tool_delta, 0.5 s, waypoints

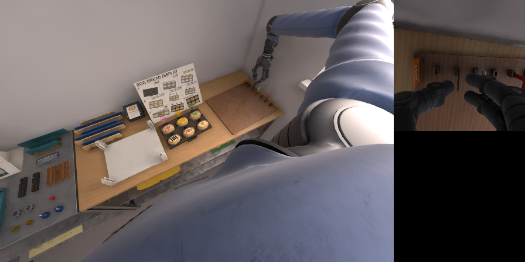R 469 739 883, 3 100 -7, 51 -8 -86, 16, tips 0 -20 177, 15 19 178, -15 19 178. Base. Head -31 60. Camera 864, 0 87 49, 100 0 0

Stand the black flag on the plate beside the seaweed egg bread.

R502497530500500500501t500500500i500500500m500500500 B500500500
